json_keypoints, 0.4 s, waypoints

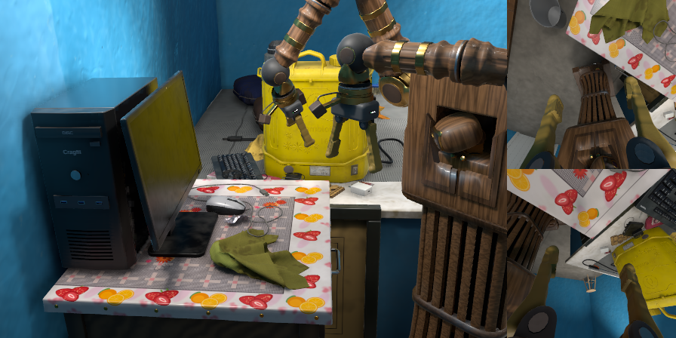R 232 -433 197, -47 -9 -88, -27 -93 25, 100. L 426 -63 268, 0 0 -100, 0 -100 0, 100. Camera 1169 595 645, -56 -74 -37, -79 61 -4
{"right": {"points": [288.2, -421.3, 302.1, 247.9, -376.8, 182.1, 215.5, -488.5, 211.5]}, "left": {"points": [425.7, -63.2, 387.8, 425.7, -123.0, 267.7, 425.7, -3.0, 267.9]}}

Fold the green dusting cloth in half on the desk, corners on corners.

{"right": {"points": [305.9, -394.1, 252.5, 282.2, -374.0, 122.0, 240.2, -476.1, 169.0]}, "left": {"points": [426.1, -63.0, 387.0, 426.2, -122.8, 266.9, 426.2, -2.8, 267.1]}}
